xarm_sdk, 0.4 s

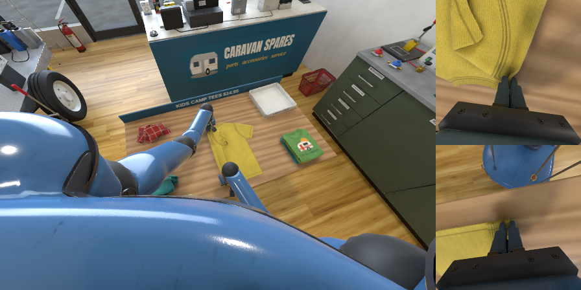R 304 17 17, 0 0 -100, -56 83 0, 8. L 631 232 17, 7 5 -100, -57 82 0, 7. Base. Head 15 62. Camera 90 17 868, 45 12 -88, 26 -97 0
right.set_servo_cartesian([303.6, 17.0, 16.6, 179.9, 0.0, -145.7])
right.set_gripper_position(76)
left.set_servo_cartesian([630.8, 232.3, 16.7, -179.8, 5.0, -145.3])
left.set_gripper_position(66)
base.move(0.0, 0.0, 0.0)
head.move(14.9, 62.0)

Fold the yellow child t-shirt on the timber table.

right.set_servo_cartesian([305.9, 13.3, 13.2, 179.9, -0.3, -145.7])
right.set_gripper_position(70)
left.set_servo_cartesian([632.4, 229.0, 12.3, -180.2, 4.9, -145.4])
left.set_gripper_position(68)
base.move(-0.1, -0.3, 0.0)
